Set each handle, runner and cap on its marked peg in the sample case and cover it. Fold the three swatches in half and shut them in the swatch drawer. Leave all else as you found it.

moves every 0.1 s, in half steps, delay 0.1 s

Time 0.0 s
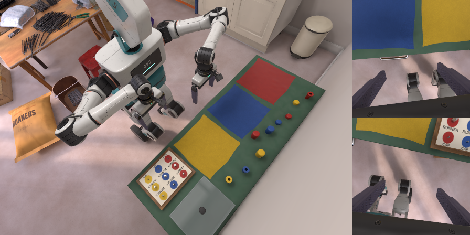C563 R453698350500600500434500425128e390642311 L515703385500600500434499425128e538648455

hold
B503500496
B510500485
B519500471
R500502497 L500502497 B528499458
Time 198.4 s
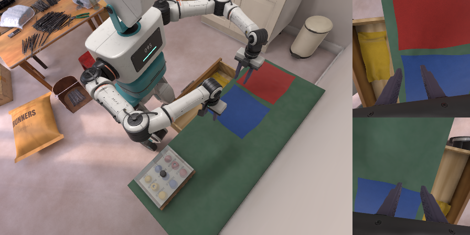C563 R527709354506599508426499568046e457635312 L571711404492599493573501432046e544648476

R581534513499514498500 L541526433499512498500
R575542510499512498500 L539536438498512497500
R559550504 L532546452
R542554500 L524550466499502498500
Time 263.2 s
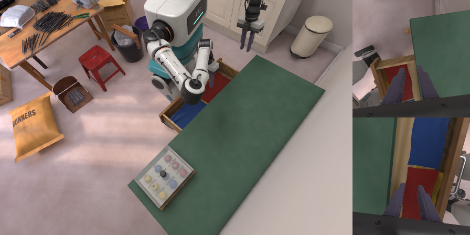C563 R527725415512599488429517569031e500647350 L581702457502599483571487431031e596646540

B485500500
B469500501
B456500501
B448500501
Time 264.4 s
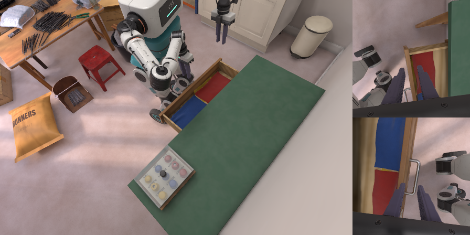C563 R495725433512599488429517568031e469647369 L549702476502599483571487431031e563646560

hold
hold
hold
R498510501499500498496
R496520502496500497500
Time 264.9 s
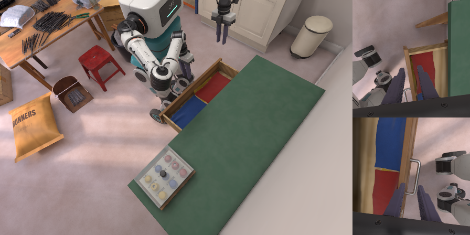C563 R495725433512599488429517569031e469648369 L549702476502599483571487431031e563646560

R496530505494500494500
R496540505493500492500
R493546504491500491500
R493550504490502490500
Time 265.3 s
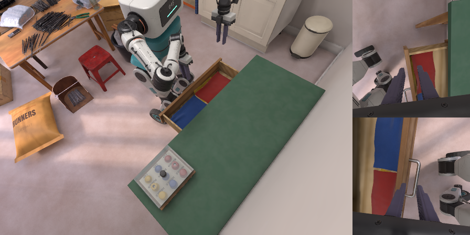C563 R494731434516598485430522568027e471652372 L549702476502599483571487431031e563646560

R494552506492502489500
R496554505493500490500
R500554500494500494500
R503552494496500497500
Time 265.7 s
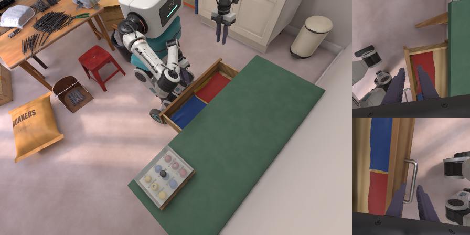C563 R492745435524594477433533566027e475665378 L549702476502599483571487431031e563646560

R507544492e497512504
R510536493
R508526493
R503518494
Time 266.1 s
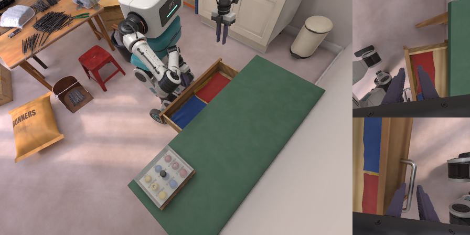C563 R494754434524594476433534566027e474667379 L549702476502599483571487431031e563646560

R503510496
hold
hold
hold
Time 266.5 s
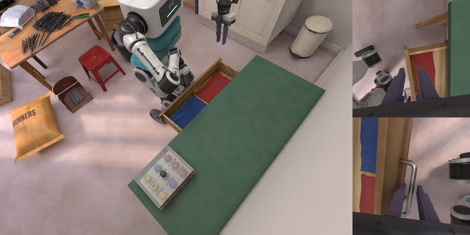C563 R494756433524594476433534566027e474667378 L549702476502599483571487431031e563646560

R500498500500500500493
hold
R500500500
hold
hold
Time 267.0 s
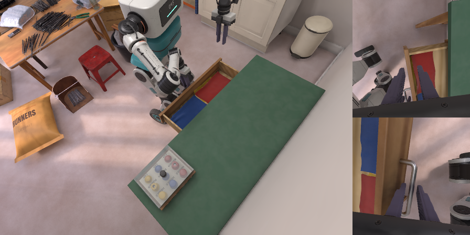C563 R494756433524594476433534566020e474667378 L549702476502599483571487431031e563646560

R501500502500500500493
hold
R498500501500500500495
hold
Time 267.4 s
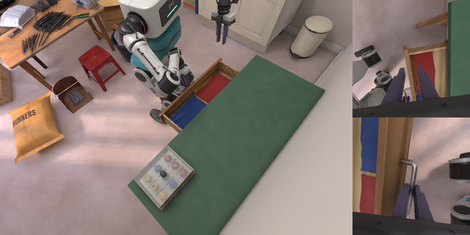C563 R495755433524594476433534566012e474667378 L549702476502599483571487431031e563646560

hold
hold
R498500501502502499496
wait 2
R502500499
R506500494
R514500488
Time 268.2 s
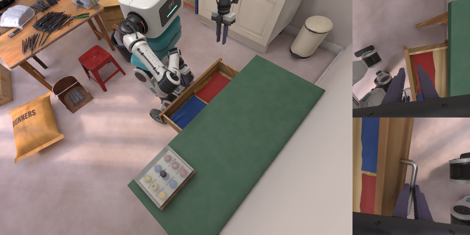C563 R495755433524594476432534565012e474667378 L549702476502599483571487431031e563646560

R521500480
R533500468498502496500
R539500463
R542500459
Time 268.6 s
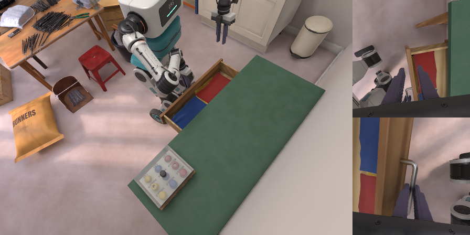C563 R498756430523595478432532566012e472664375 L549702476502599483571487431031e563646560

R543500458
R545500457
R544500455
R546500455e495480491
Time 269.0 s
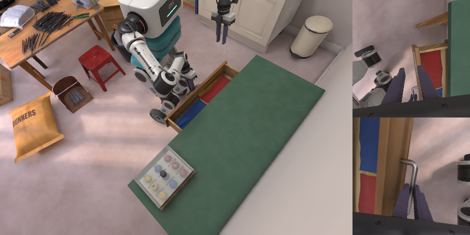C563 R504756423523595478432532566012e469660372 L549702476502599483571487431031e563646560

R544500455e498478492
R545500457
R545500457
R545500457
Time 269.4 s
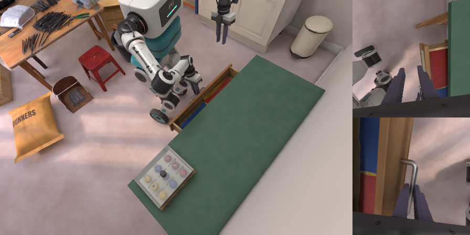C563 R512756416523595478432532566012e468656371 L549702476502599483571487431031e563646560

R543500458
R540500460
R539500463
R535500465
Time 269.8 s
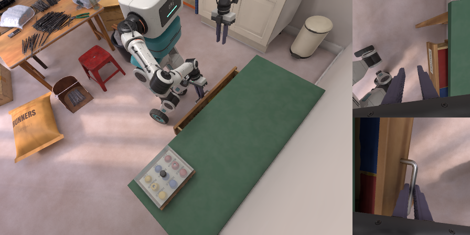C563 R518756410523595477432532566012e468654370 L549702476502599483571487431031e563646560

R533500468
R529500470
R527500474
R523500476
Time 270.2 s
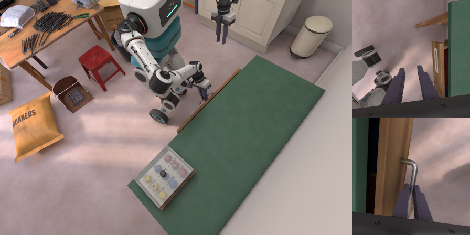C563 R523756405523595477432533566012e467654369 L549702476502599483571487431031e563646560

R521500480
R516500484
hold
hold
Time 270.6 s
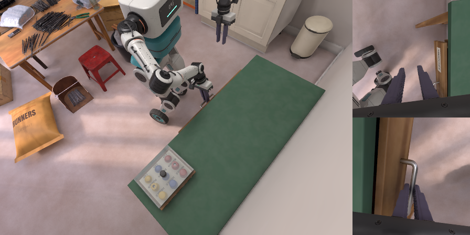C563 R525756404524594477432533566012e467653369 L549702476502599483571487431031e563646560

R512500489
R513500486
R516500484
R518500483
R516500484
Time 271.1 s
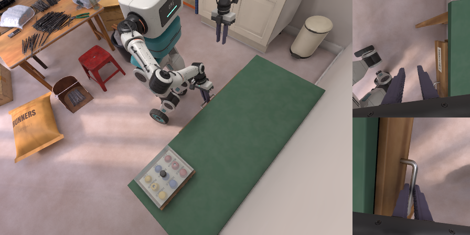C563 R525756403524594477432533566012e467653369 L549702476502599483571487431031e563646560

R515500485
R516500484
R516500484
R516500484
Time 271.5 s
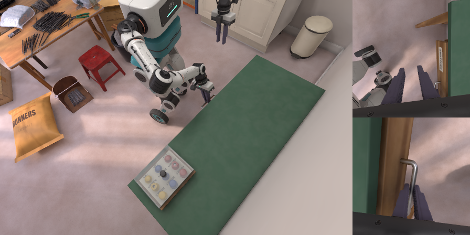C563 R526756402524594477432533566012e467653369 L549702476502599483571487431031e563646560

R516500484
R516500484
R515500485
R515500485
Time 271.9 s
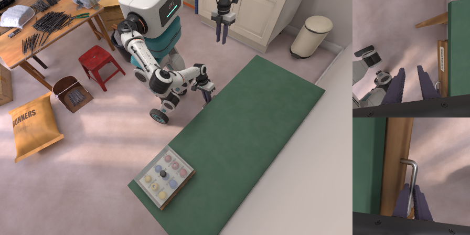C563 R528756401524594477432533566012e467653369 L549702476502599483571487431031e563646560

R515500485e506494503
R515500485
R515500485
R515500485
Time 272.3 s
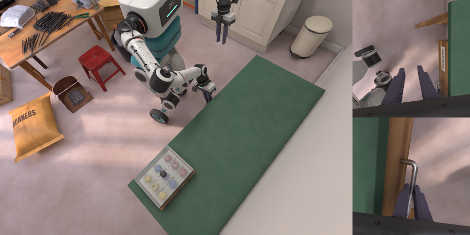C563 R529756400524594477432533566012e468652370 L549702476502599483571487431031e563646560

R515500485
R515500485
hold
hold
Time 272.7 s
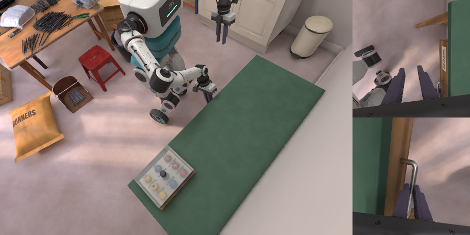C563 R529756399524595477432533566012e468652370 L549702476502599483571487431031e563646560

R507500492498502496515
R503498496
R502500499
R497500504
hold
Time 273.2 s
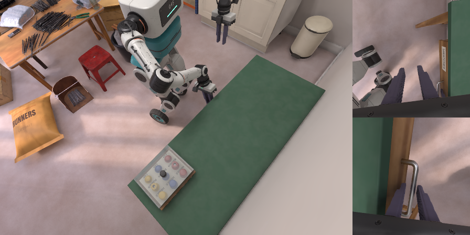C563 R530756399525594476433534566027e468652370 L549702476502599483571487431031e563646560

hold
hold
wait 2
R497490504
R492476507
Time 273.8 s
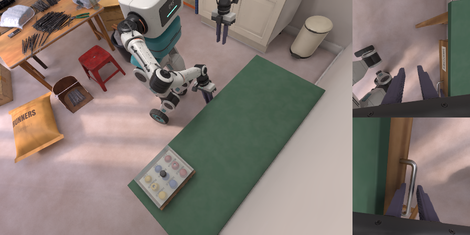C563 R529755399525594476433534566027e468652369 L549702476502599483571487431031e563646560

R488462511
R484456516
R473456526
R464460533
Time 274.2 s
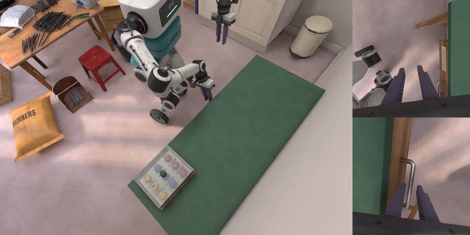C563 R526747402525594476433534566027e466648368 L549702476502599483571487431031e563646560

R460458535501500502500
R460454531502500504500e495472496
R462450526503500505500
R462448523506500506500
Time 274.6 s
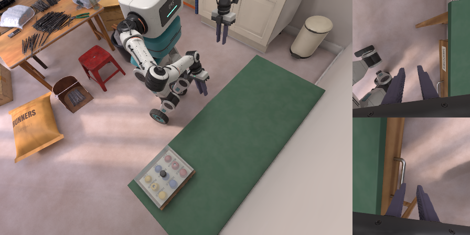C563 R517736410524594477432533566027e464642366 L549702476502599483571487431031e563645560

R462448523506500506500
R464448522506500506500
R468454520504500507500
R474462514503500505500
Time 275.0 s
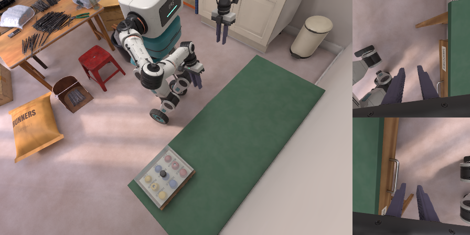C563 R509725415520596481431527567027e460636365 L549702476502599483571487431031e563646560

R481472511502500504500
R486482508502502504500
R493490504
R498498501
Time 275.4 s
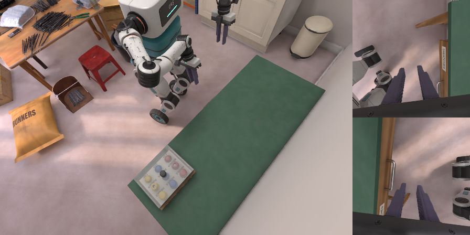C563 R505719417517597483431525568027e459634364 L549702476502599483571487431031e563646560

hold
hold
hold
R500500500
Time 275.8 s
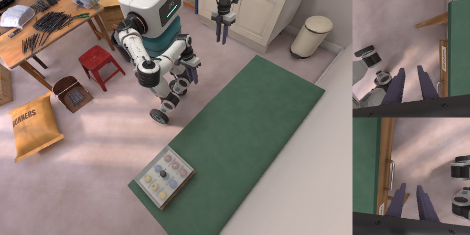C563 R505719417517597483431524568027e459634365 L549702476502599483571487431031e563646560

hold
hold
hold
hold
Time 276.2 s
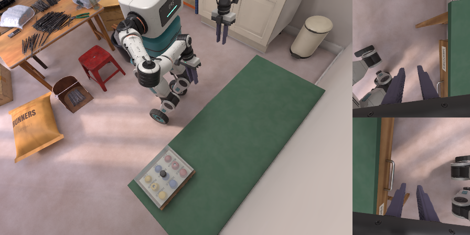C563 R505719417517597483431524568027e459634365 L549702476502599483571487431031e563646560

done
